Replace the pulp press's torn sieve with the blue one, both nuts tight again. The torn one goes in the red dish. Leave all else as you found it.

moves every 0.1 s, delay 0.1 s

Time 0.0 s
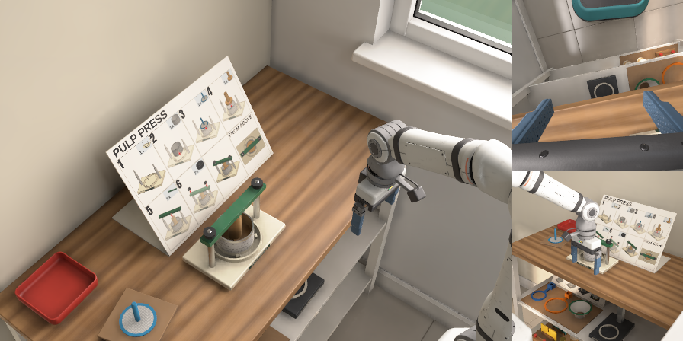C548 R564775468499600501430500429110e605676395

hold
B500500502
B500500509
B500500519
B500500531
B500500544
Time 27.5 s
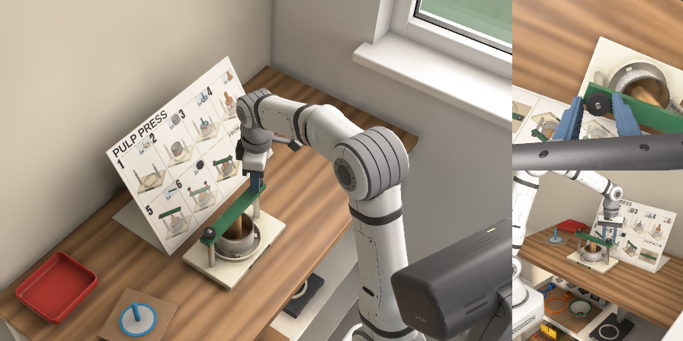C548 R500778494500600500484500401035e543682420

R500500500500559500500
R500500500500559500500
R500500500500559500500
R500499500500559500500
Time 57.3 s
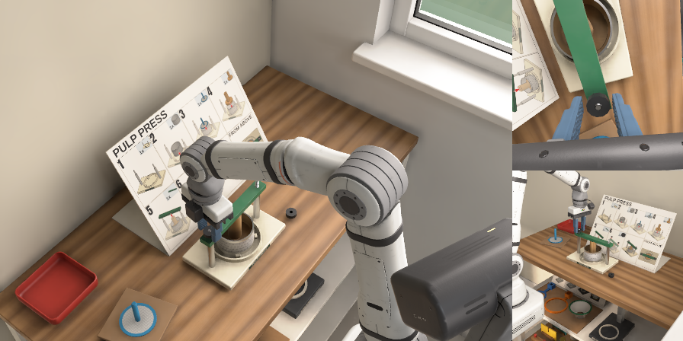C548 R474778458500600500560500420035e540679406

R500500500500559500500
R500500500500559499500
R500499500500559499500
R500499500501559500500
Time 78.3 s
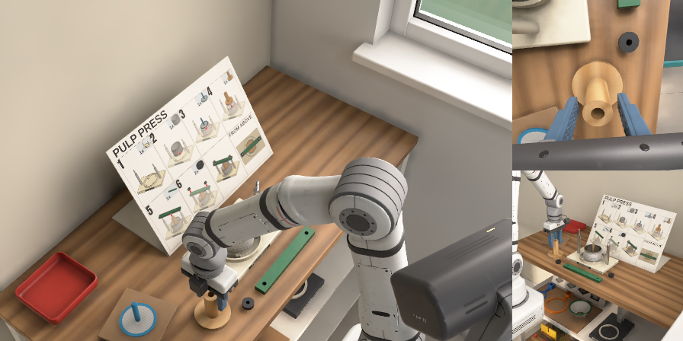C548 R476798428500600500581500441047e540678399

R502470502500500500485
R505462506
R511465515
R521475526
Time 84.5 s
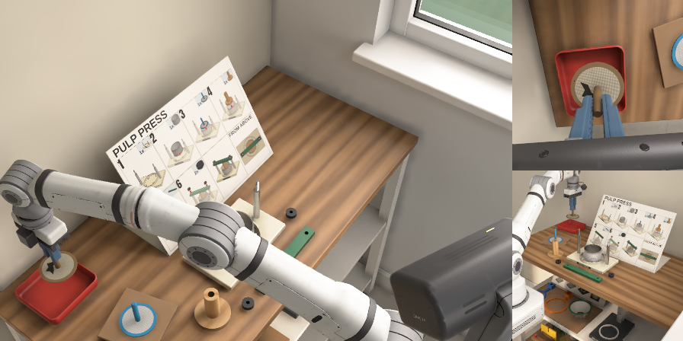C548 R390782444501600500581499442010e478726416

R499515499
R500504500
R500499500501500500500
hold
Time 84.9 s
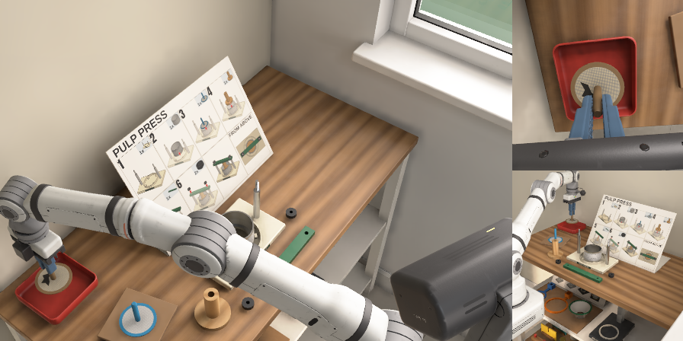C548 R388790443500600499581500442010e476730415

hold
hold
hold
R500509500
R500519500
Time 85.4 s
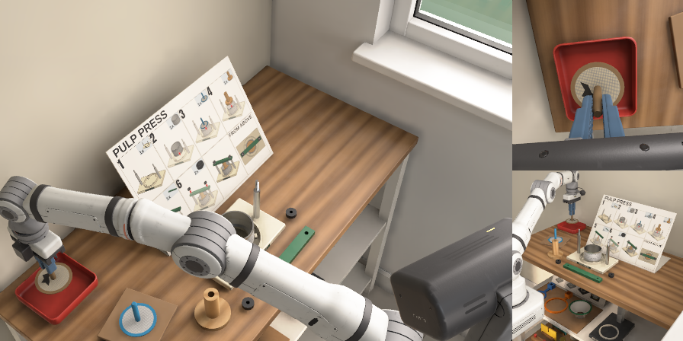C548 R388790443500600500581500442010e476730415

R500522500
R500518500
R501514500
R501510500
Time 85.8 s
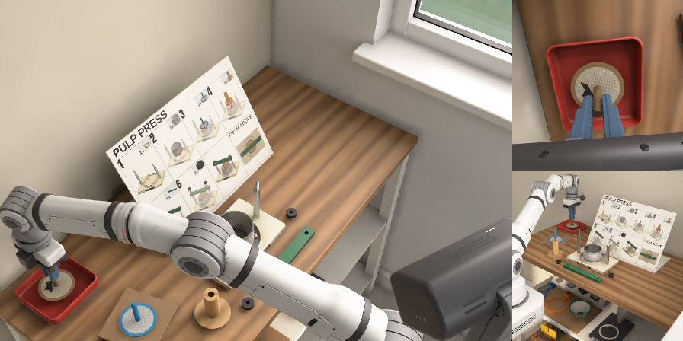C548 R388797443500600500581500442010e476731415

R501505500
R500501500
hold
hold
R500500500500500500518
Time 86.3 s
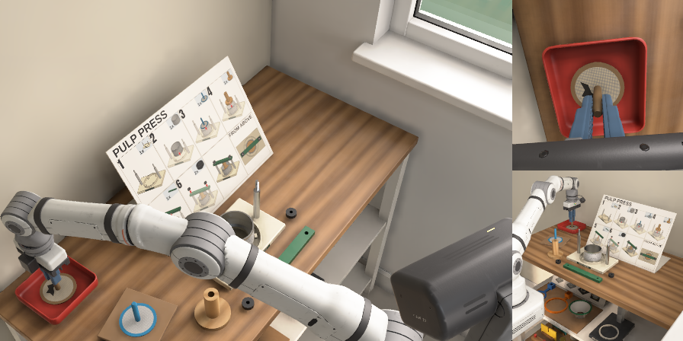C548 R388801443500600500581500442010e476731415

hold
hold
hold
hold
hold
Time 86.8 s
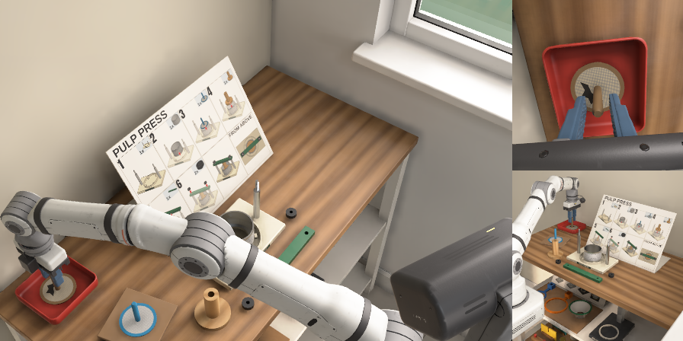C548 R388801443500600500581500442028e476731415

R500498500
R500488500
R501476500500500500503
R504465499
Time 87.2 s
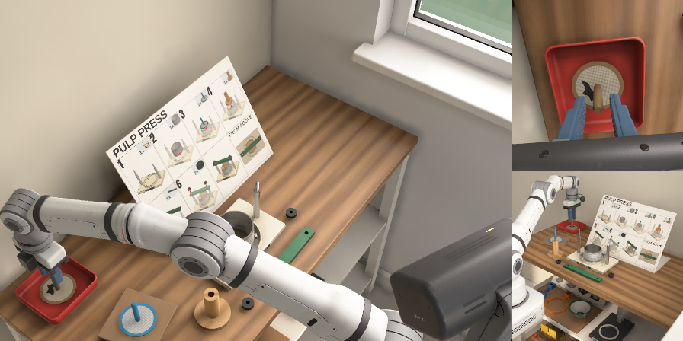C548 R388798443500600500581500442028e476731415

R509460497
R521466491
R535478486
R543487483
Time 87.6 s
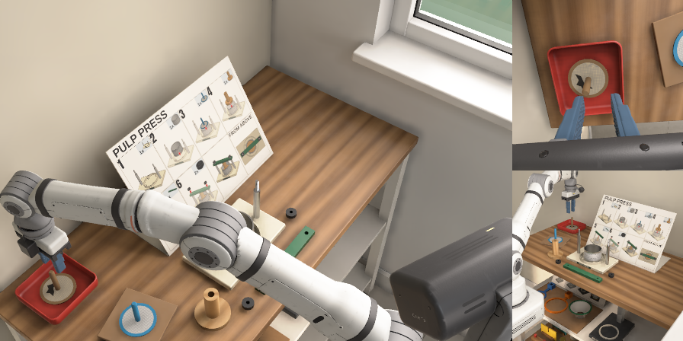C548 R394783441500600500581500442031e481721414

R544493483
R544496482
R545495482
R545495482
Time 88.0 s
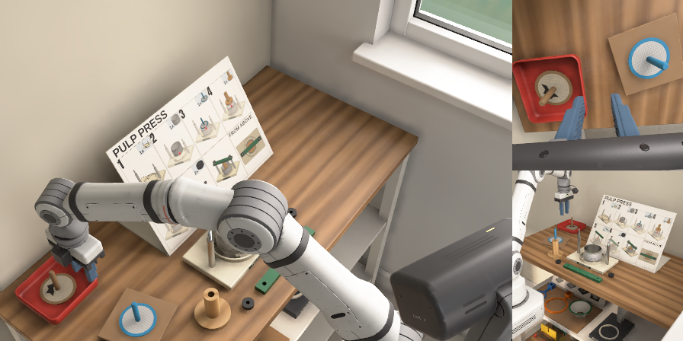C548 R413780433500600500581500441031e498701408

R544497483
R540506484
R535515486
R522521492
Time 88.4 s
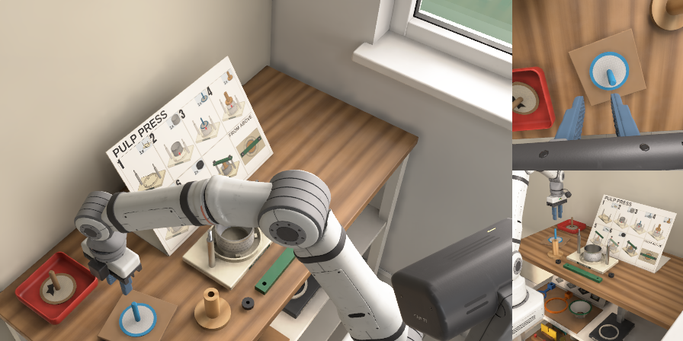C548 R430780426500600500581501442031e513689403

R509521497
R501514499
hold
hold
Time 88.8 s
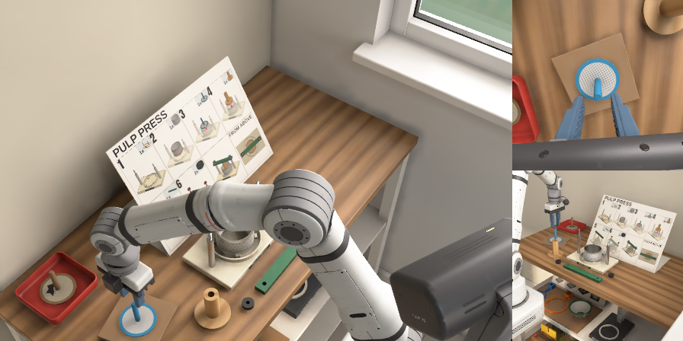C548 R435789424500600500581500441031e515688402

hold
R500511500
R500522500
R500526500
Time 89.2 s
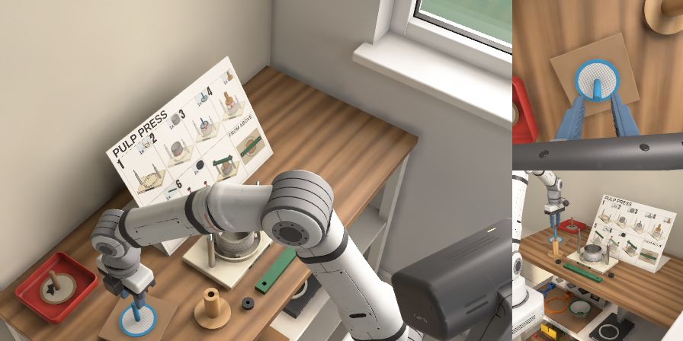C548 R436792423500600500581500441031e514688402

R500524500
R500514499
hold
R501499500
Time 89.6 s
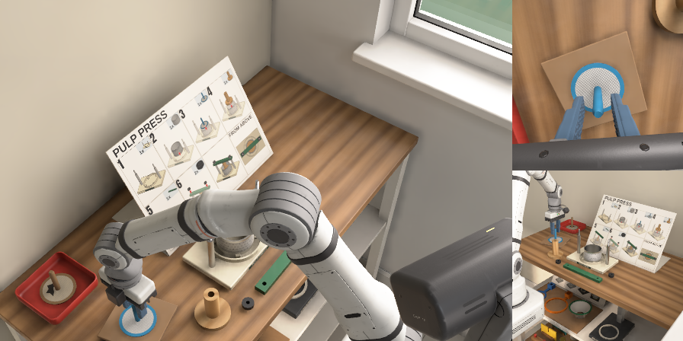C548 R435800423500600500581500441031e510691403

R501499500500500500475
R500500500
hold
hold
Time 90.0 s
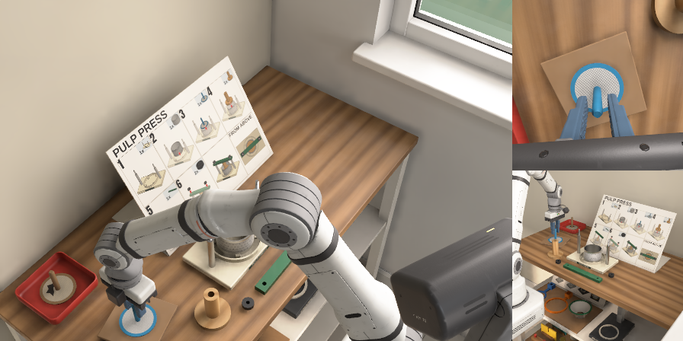C548 R435800423500600500581500441023e510691403

hold
hold
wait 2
R500486500
R501471501
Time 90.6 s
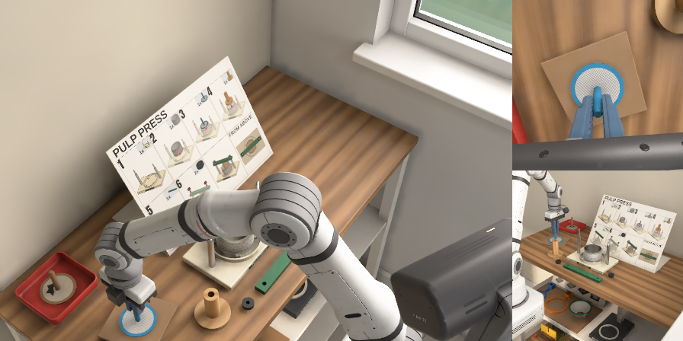C548 R435800423500600500581500441010e510691403

R503458503
R506452506
R511451512
R517455518
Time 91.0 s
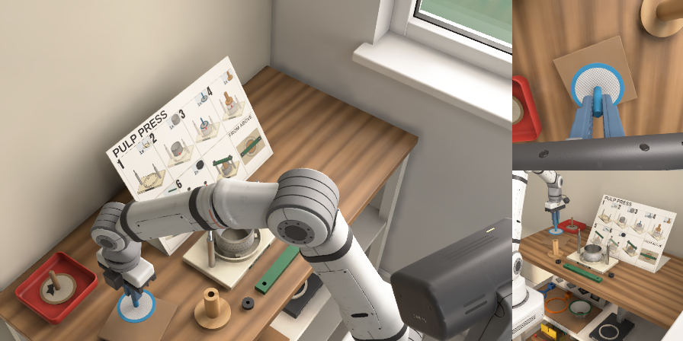C548 R437783425500600500581500441010e518686402

R523462524
R528468529
R532475533
R534482535
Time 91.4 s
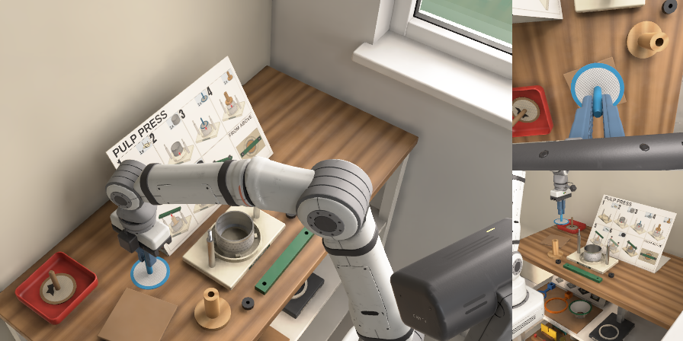C548 R445768433500600500581500441010e530681402

R535486536
R535488537500500500500
R536489537
R536490537
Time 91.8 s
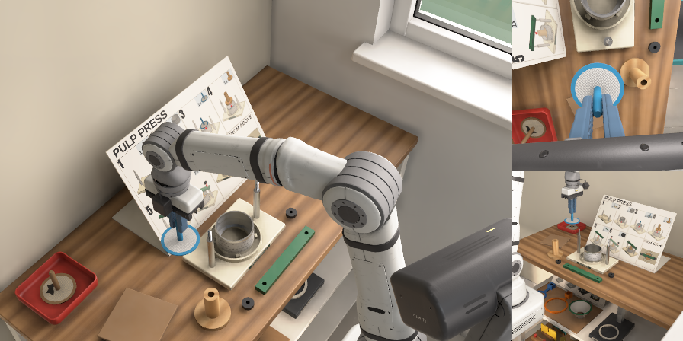C548 R462759450500600500581500442010e539679403

R536494537
R535501537
R532515534
R527528529
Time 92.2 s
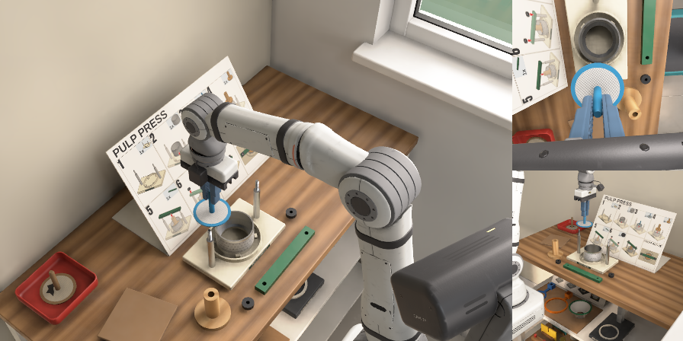C548 R478757466499600500581500442010e545678405

R519540520
R512546512
R505541505
R501530501
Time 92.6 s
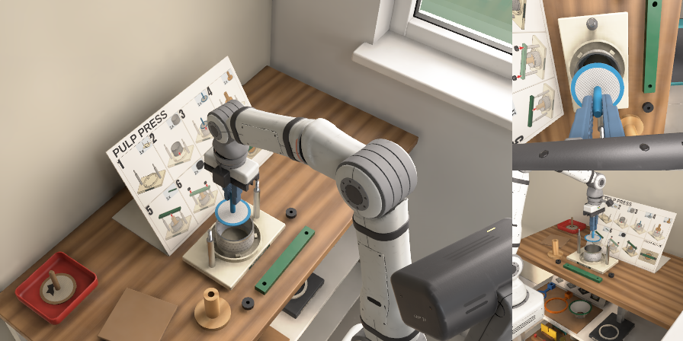C548 R487773476500600500581500442010e543679411

R500516500
hold
hold
hold
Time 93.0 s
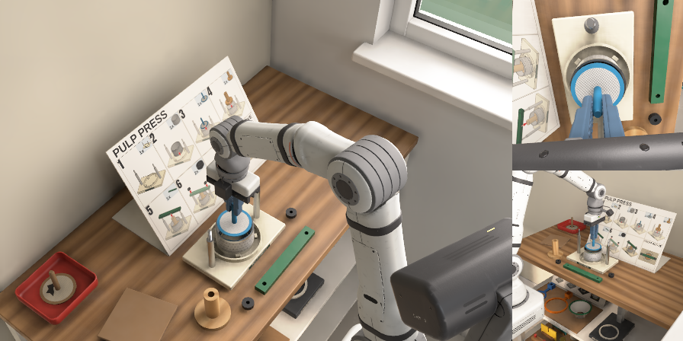C548 R487781476500600500581500442010e541680413

R500505499
R500512499
R500517499
R500519500
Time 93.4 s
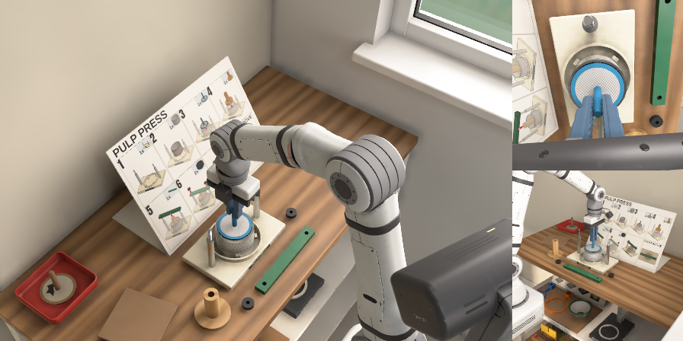C548 R487784476500600500581500441010e541681414

R500521500
R500521500
R500517500
R500511500
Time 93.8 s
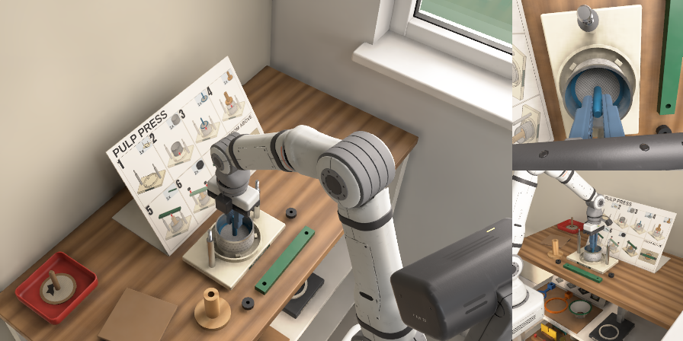C548 R487794476500600500581500441010e538682417

R500505500
hold
hold
R500502500499500500518
hold
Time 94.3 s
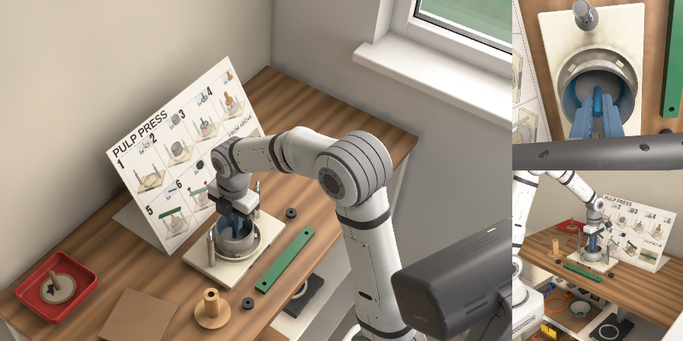C548 R487795476500600501581500441010e537683418

hold
hold
hold
hold
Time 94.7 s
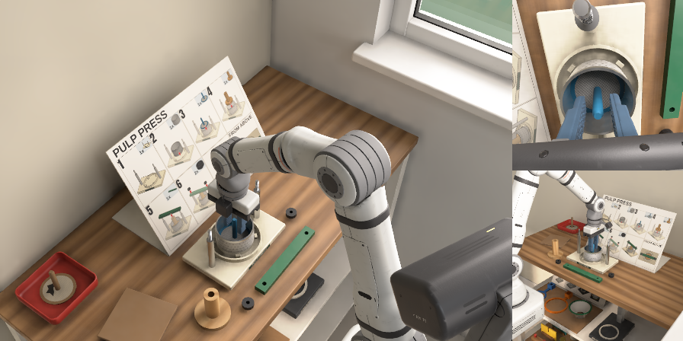C548 R487796476500600500581500441028e536683419

R500493500
R500481500
R501470498500500500521
R502462493
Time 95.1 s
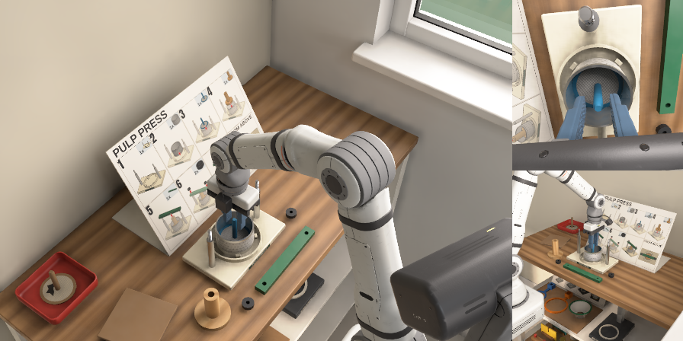C548 R487791476500600500581500441028e538682417

R505465482
R508477468
R509489457
R508495453
